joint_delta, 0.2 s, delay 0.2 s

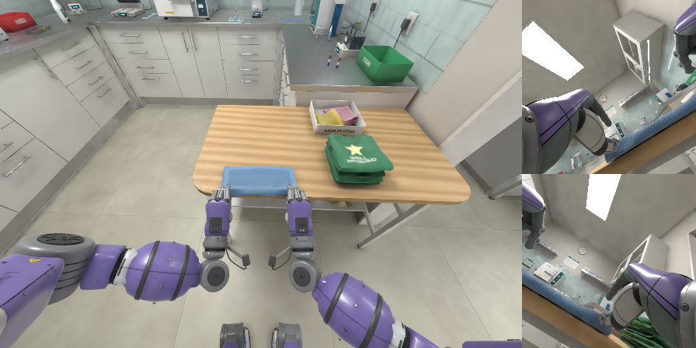R joints 20 28 -49 102 -106 -57 119, 452 -90 843, 93 3 -36, 36 0 93, 14, tips 15 26 124, 15 67 126, 6 44 74, -10 40 66. L joints 64 37 -109 102 -73 -98 119, 453 102 843, 93 -2 -37, -37 0 -93, 14, tips 15 -26 125, 15 -67 125, 6 -44 74, -10 -40 66. Torso joints 434. Base. Head 0 52. Camera 161 0 1311, 62 0 -78, 0 -100 0

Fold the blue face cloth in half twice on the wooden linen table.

R451493567657712584252501t500499500i500500500m500500500r500500500 L530552531652610539396501t500500500i500499500m500500500r500500500 B500500500
